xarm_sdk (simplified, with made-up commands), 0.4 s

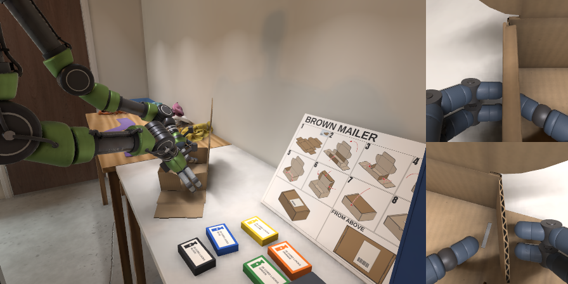R 507 -90 806, 50 -17 -85, -22 -97 6, 33, tips 0 -26 128, 12 24 130, -12 24 130. L 637 119 798, 61 -31 -73, -57 -81 -13, 5, tips 0 22 129, 12 -2 130, -12 1 129. Base. Camera 139 -773 1222, 51 80 -32, 84 -54 -1
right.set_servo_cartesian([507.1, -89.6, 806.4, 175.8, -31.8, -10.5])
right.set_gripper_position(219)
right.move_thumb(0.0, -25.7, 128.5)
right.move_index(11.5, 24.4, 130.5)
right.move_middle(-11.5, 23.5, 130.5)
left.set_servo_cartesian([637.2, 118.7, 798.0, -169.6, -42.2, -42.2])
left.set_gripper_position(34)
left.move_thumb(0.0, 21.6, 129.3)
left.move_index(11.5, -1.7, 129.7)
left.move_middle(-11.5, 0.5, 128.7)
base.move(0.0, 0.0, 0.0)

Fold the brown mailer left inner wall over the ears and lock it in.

right.set_servo_cartesian([472.0, -61.9, 810.6, 180.1, -25.2, -26.2])
right.set_gripper_position(245)
right.move_thumb(0.0, -27.3, 129.6)
right.move_index(11.5, 27.0, 130.4)
right.move_middle(-11.5, 26.2, 130.5)
left.set_servo_cartesian([631.8, 116.9, 787.8, -167.1, -46.4, -42.8])
left.set_gripper_position(0)
left.move_thumb(0.0, 12.8, 125.2)
left.move_index(11.5, 2.1, 127.1)
left.move_middle(-11.5, 2.8, 127.1)
